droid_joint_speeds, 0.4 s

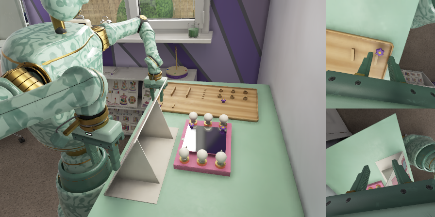R joints 142 78 -117 120 -117 120 101, 395 -373 281, 0 1 -100, -98 18 0, 53. L joints 106 72 -126 136 -135 80 -50, 331 299 61, 1 -1 -100, -100 8 -1, 36. Torso joints 275. Base. Camera 662 -747 700, -24 81 -54, 97 24 -7

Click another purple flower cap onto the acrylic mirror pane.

[0.00, 0.00, 0.00, 0.00, 0.00, 0.00, 0.00, 0.52, -0.12, -0.05, -0.01, -0.09, -0.05, -0.11, 0.05, 0.73, 0.000, 0.000, 0.000, 0.000]
